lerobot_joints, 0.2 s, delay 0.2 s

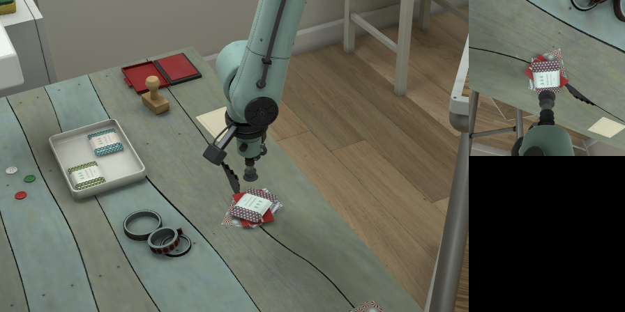R joints 58 54 0 109 0 16 -58, 468 -526 71, 0 -1 -100, 0 -100 1, 40. Camera 1395 -155 872, -73 -31 -60, -35 93 -6
{"j1.pos": 58.4, "j2.pos": 54.2, "j3.pos": 0.1, "j4.pos": 109.0, "j5.pos": -0.3, "j6.pos": 16.4, "j7.pos": -58.2, "grip.pos": 100}

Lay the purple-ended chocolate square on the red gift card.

{"j1.pos": 58.5, "j2.pos": 48.1, "j3.pos": 0.2, "j4.pos": 110.8, "j5.pos": -0.4, "j6.pos": 20.8, "j7.pos": -58.0, "grip.pos": 100}
